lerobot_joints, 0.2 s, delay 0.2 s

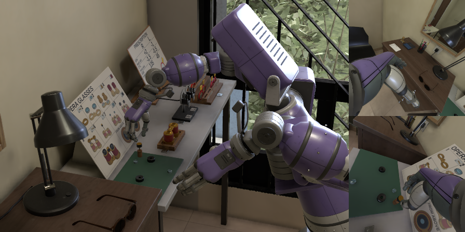R joints 121 60 -100 86 111 -50 -32, 575 -264 95, 0 0 -100, 65 76 0, 27, tips 15 26 124, 24 67 125, 6 67 125, -10 40 66. L joints 102 138 -37 133 123 -62 80, 296 363 382, 48 -57 -67, -62 -76 20, 96, tips 15 12 123, 21 -106 124, 4 -106 125, -13 -107 122. Torso joints 410. Base. Camera 162 1536 1169, 14 -87 -48, -99 -14 -2
{"right_j1.pos": 120.7, "right_j2.pos": 60.2, "right_j3.pos": -99.9, "right_j4.pos": 86.0, "right_j5.pos": 110.5, "right_j6.pos": -49.9, "right_j7.pos": -31.7, "right_grip.pos": 28, "right_thumb_x.pos": 14.9, "right_thumb_y.pos": 25.7, "right_thumb_z.pos": 123.9, "right_index_x.pos": 24.2, "right_index_y.pos": 67.5, "right_index_z.pos": 125.1, "right_middle_x.pos": 6.5, "right_middle_y.pos": 67.5, "right_middle_z.pos": 125.4, "right_ring_x.pos": -9.9, "right_ring_y.pos": 40.2, "right_ring_z.pos": 66.2, "left_j1.pos": 102.0, "left_j2.pos": 137.6, "left_j3.pos": -36.5, "left_j4.pos": 132.8, "left_j5.pos": 122.6, "left_j6.pos": -62.0, "left_j7.pos": 80.3, "left_grip.pos": 100, "left_thumb_x.pos": 15.0, "left_thumb_y.pos": 12.0, "left_thumb_z.pos": 123.1, "left_index_x.pos": 21.1, "left_index_y.pos": -105.6, "left_index_z.pos": 124.2, "left_middle_x.pos": 4.0, "left_middle_y.pos": -106.2, "left_middle_z.pos": 125.3, "left_ring_x.pos": -12.6, "left_ring_y.pos": -106.9, "left_ring_z.pos": 121.5, "t1.pos": 410.4, "forward.pos": 0.0, "left.pos": 0.0, "turn_left.pos": 0.0}

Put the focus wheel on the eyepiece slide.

{"right_j1.pos": 118.1, "right_j2.pos": 60.1, "right_j3.pos": -99.7, "right_j4.pos": 85.5, "right_j5.pos": 110.5, "right_j6.pos": -48.1, "right_j7.pos": -33.5, "right_grip.pos": 28, "right_thumb_x.pos": 14.7, "right_thumb_y.pos": 25.5, "right_thumb_z.pos": 123.9, "right_index_x.pos": 24.2, "right_index_y.pos": 67.5, "right_index_z.pos": 125.0, "right_middle_x.pos": 6.4, "right_middle_y.pos": 67.6, "right_middle_z.pos": 125.4, "right_ring_x.pos": -9.9, "right_ring_y.pos": 40.2, "right_ring_z.pos": 66.3, "left_j1.pos": 102.0, "left_j2.pos": 137.5, "left_j3.pos": -36.5, "left_j4.pos": 132.8, "left_j5.pos": 122.6, "left_j6.pos": -62.0, "left_j7.pos": 80.4, "left_grip.pos": 100, "left_thumb_x.pos": 15.0, "left_thumb_y.pos": 12.0, "left_thumb_z.pos": 123.1, "left_index_x.pos": 21.1, "left_index_y.pos": -105.6, "left_index_z.pos": 124.2, "left_middle_x.pos": 4.0, "left_middle_y.pos": -106.2, "left_middle_z.pos": 125.3, "left_ring_x.pos": -12.6, "left_ring_y.pos": -106.9, "left_ring_z.pos": 121.5, "t1.pos": 410.4, "forward.pos": 0.0, "left.pos": 0.0, "turn_left.pos": 0.0}
